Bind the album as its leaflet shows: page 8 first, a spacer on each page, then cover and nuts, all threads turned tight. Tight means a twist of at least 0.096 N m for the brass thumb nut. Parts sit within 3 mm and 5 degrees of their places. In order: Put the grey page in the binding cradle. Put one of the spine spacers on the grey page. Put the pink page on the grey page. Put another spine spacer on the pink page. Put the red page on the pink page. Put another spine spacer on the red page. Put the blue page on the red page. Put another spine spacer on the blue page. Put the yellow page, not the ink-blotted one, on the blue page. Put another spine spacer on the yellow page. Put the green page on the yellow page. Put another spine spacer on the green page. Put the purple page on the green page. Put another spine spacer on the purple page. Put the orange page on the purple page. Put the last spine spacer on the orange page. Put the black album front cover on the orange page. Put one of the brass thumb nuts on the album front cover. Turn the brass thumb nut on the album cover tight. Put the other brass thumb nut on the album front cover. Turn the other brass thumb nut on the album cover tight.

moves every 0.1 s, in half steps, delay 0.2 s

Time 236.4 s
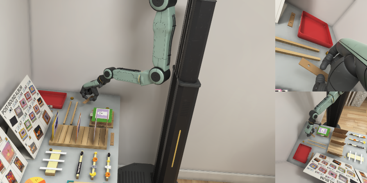C527 R454752693496600500406496534006t522538628i524571631m508554576r487551567e557670643

R522494460498452501500
R525494457498448501500
R524494454498444501500
R524496453496440501500
R526494453496440501500
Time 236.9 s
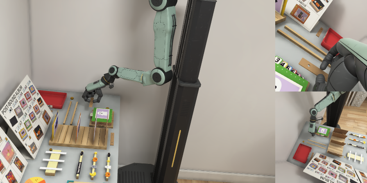C527 R461750681494600498402494483006t523538628i524571631m508554576r487551567e558670641

R526494455496440501500
R524494454496440501500
R524494453496440499500
R527494449496440499500
R530492448496440499500
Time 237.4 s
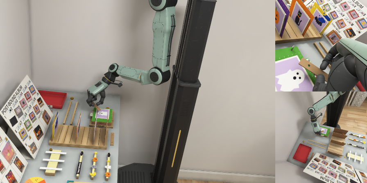C527 R467748669494600493423491436006t523538628i524571631m508554576r487551567e554671644

R530492446496440499500
R529492443494440499500
R531494442495440497500
R529496443497442497500
R522508452497456497500
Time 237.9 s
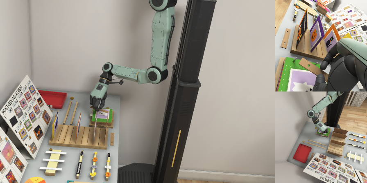C527 R475746653499599489471490405006t523538628i524571631m508554576r487551567e551671648

R514528469497476497500
R508530485498490500500
hold
R500502500
hold
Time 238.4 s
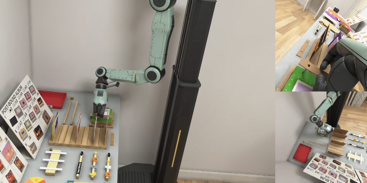C527 R480750644503599489498489401006t523538628i524571631m508554576r487551567e549671649

hold
R498504501500498502500
R497510503499498506500
R499512504
R501510502
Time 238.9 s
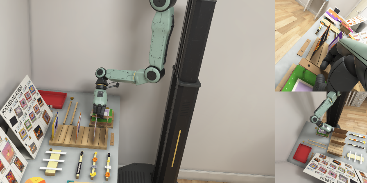C527 R479752645501599488499488401006t523538628i524571631m508554576r487551567e548671650

R500504498502498500500
R499502496
R499502496500498500500
R501502496
R501502496500498500500
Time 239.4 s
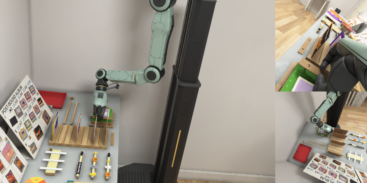C527 R479753644501599488501488401006t523538628i524571631m508554576r487551567e548671650

R500502498
R500504500
R500504502
R500502502
hold
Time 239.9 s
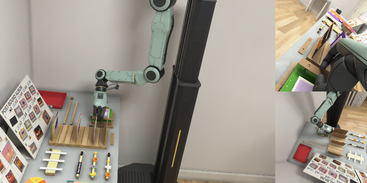C527 R479754644501599488502488401006t523538628i524571631m508554576r487551567e548671650

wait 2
R500502500
R500504500
R500506500
R502508500500502500500
R502508500
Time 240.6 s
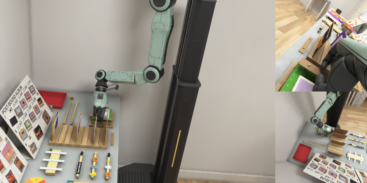C527 R479755644501599488501488401006t523538628i524571631m508554576r487551567e547671650

R500508500
R500508500
hold
hold
hold
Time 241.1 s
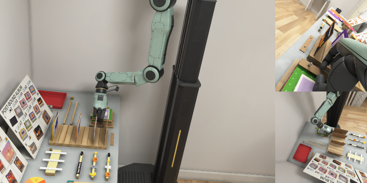C527 R480757644501599488501488401006t523538628i524571631m508554576r487551567e547671650

hold
R500502500t501503499i501497498
Rt500501500i500499500
Rt500499500i500501500
hold
R500486502t500498500i500502500
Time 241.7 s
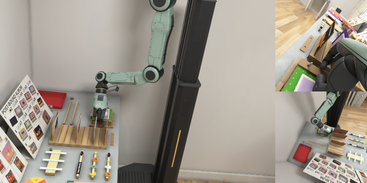C527 R480757644501599488501488401006t523538629i524571631m508554576r487551567e547671650

R499468504t500497500i499505500m500499505r500499504
R493450513499504496500t500499500m500498508r500499506
R480438524499512489500m500498509r500500508
R457442541497524479500m500500507r500499507
R439450555495532472500m500501505r500499506
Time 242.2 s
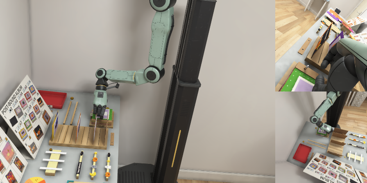C527 R478748646502599488498488401010t523535628i523576631m508552582r487550572e547671650

R436456558495532470500
R444464552497530472500m500500502r500499502
R460472537499522481500
R476480523499514487500
R489490510500508494500
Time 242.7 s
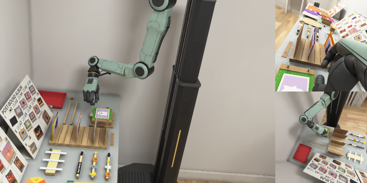C527 R464736660522596481467489406010t523536628i523577631m508552589r487548579e529670660

hold
hold
hold
R500500500t500497505i499505506
Rt500486516i497519517
Rt499467520i496537518
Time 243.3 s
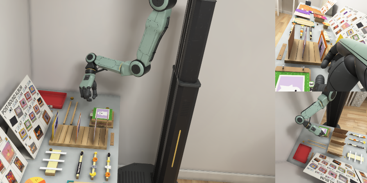C527 R462734662525595479462490408011t523535629i523578632m508552589r487548580e528670661

Rt500459514i498537510
Rt500471505i500527500
Rt498484499
Rt497493498
hold
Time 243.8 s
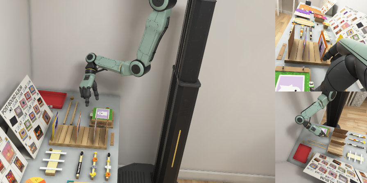C527 R462734662525595479463490408076t522492649i520623649m508552589r487548580e528670661

Rt499502500i500499500
R500500498499504498500t500506501i500495502
R501500494498508493500t500510501i500492502
R504502491494514490500t500510500i500490501
R505502489493516488500t500511500i500490500
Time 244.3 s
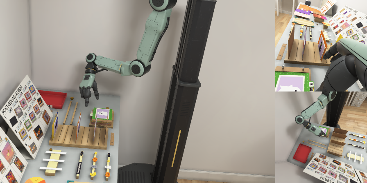C527 R462734661526594478460490409075t520492649i520622649m508552589r487548580e528670661

R505502487491520485500t500510500i500490500
R505502487492524483500t500511500i500490500
R508502485490524483500t500511500i500489500
R508500484488526482500t500511500i500489500
R508502484488526482500t500510500i500490500
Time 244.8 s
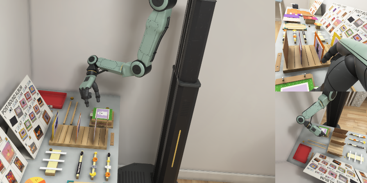C527 R464734657533588466443490419050t520509649i520605650m508552589r487548580e530670660

R508504484488526482500t500510500i500490500
R508502485486524484500t500509500i500489500
R508502485485524486500t500509500i500489500
R510502486485526488500t500509500i501489500
R512504485483526487500t500510500i501489500
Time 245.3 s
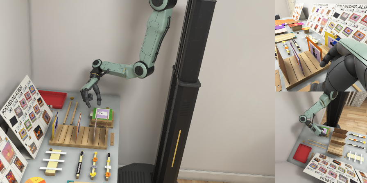C527 R466734652536576446423492436026t520525649i520588650m508552589r487548580e534671658

R510504486483526487500t500510500i501489500
R510504486483526487500t500510500i500494500
R510504486482526489500t499504500i500495500
R512502485482524491500t500504500
R513502483481524493500t500503499i501494499
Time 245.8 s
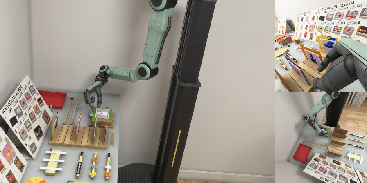C527 R469734647527560425408494461004t520540649i521573650m508552589r487548580e540671654

R513504483479526493500t500502500i500499500
R513504483479526493500
R513504483481524493500
R510504484484520496500
R510502486486516497500
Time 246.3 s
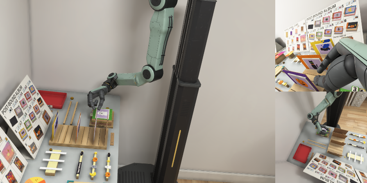C527 R471734642513544411402495483000t520542649i521570650m508552589r487548580e547671648

R506502491490512498500
R504502493492508498500
R501500496496504499500
hold
hold
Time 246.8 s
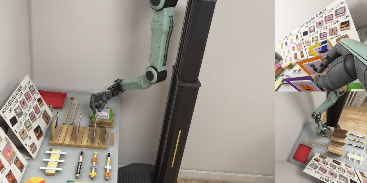C527 R473734639502534406400497496001t520542649i521571650m508552589r487548580e550671645

R502514486
R501524473
R502524469
R501522471500502498500
R501516473
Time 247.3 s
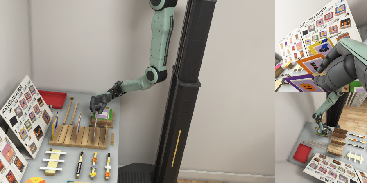C527 R473738635502534406400497496001t520542649i521571650m508552589r487548580e551671645

R502510476500500500500
R502508478
R501508482
R501504490
hold
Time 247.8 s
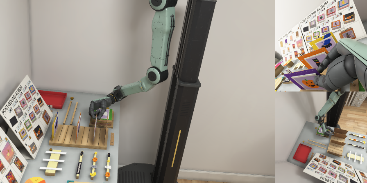C527 R473742628503534406400497496001t520542649i521571650m508552589r487548580e553671645

hold
hold
Rt500504500i501496500
Rt500506500i501494500
Ri501494500
Rt500506500i501494500
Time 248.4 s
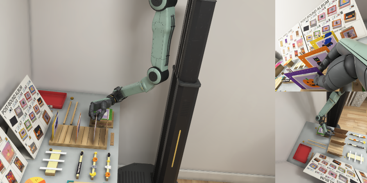C527 R473742627502534406400497497000t520545649i522568651m508552589r487548580e553671645

Rt501511496i502489496m500500499r500500499
Rt502522491i504478490m500500496r500500497
R498492500t503531485i505471484r500500496
R498476500t503532485i503473485m500500496
R499458510493506494500t502532486i502470485m500500496r500500496
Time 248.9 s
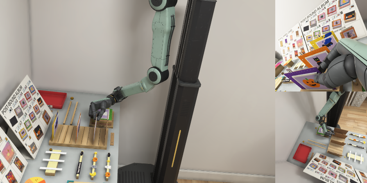C527 R473741627502534406400497497000t521547649i526564651m508552586r487548577e553671644

R501446527483514487500t503530487m500500496
R502442548478518480500m500500496r500500497
R499442568477516476500t507529488i506468485m500500496r500501497
R496454588484512475500
R494472606494506476500t508529487m500500497r500501497
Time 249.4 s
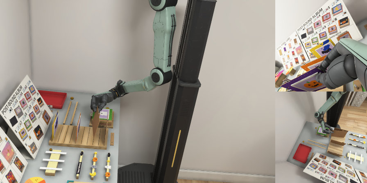C527 R473728635495523403401510507000t517549648i522565650m508552581r487548573e556670638

R492486613501500471500
R492494613504496466500m500501498r500501498
R493500599506496458500
R493510575508496451500t509529487m500502499r500502499
R495518550510496445500
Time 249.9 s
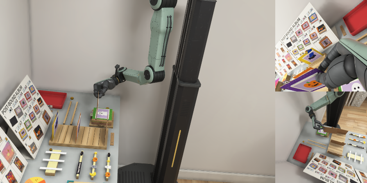C527 R472722664497522402408537511000t517549648i523564651m508553577r487550569e544671651

R496522532510498445500
R497522522512498445500
R497524520512496445500
R497524520510496445500
R498526518510498445500
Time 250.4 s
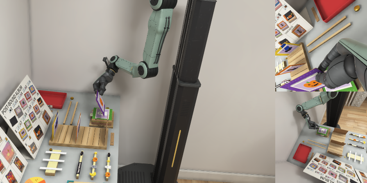C527 R471728675512528405439577515000t517549648i523564651m508554576r487552568e536671662

R497528514512498445500
R498530510511496447500
R497532505511496449500t510529487r500500499
R498532501510498453500
R496530499508498459500
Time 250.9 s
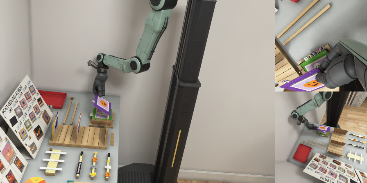C527 R472736679528525407486597522000t517549648i523564651m508554576r487552568e522667672

R498522500506498467500
R498514500505498479500
R500506500
R500500500502500499500
Rt511530487i505469485
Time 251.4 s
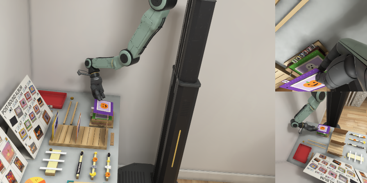C527 R471742679537519409516595527000t518549648i523564651m508554576r487552567e510662678

hold
R500502500504500499500
R500502502512504493500
R500504500516506487500
R498504500518506486500
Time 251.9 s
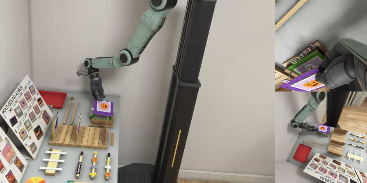C527 R471742679536522409518594530000t518549648i523564651m508554576r487552567e511662676

R498502500515506489500
R500502500
R500502500500500498500
R500500500t512530487
hold
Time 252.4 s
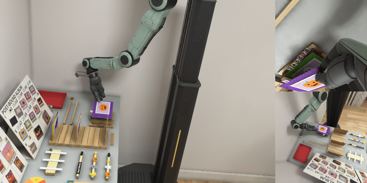C527 R471743680534529411527588539000t518549648i523564651m508554576r487552567e511663675

hold
R502504500
R501506502
R500506502
R500506500
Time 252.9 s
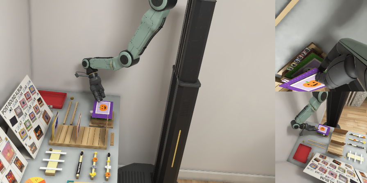C527 R471744680535529411527588539000t518549648i523564651m508554576r487552567e511663675

R500504498
R501504496501500502500
R500504494
R499502496500500500500t513530486
R500502500
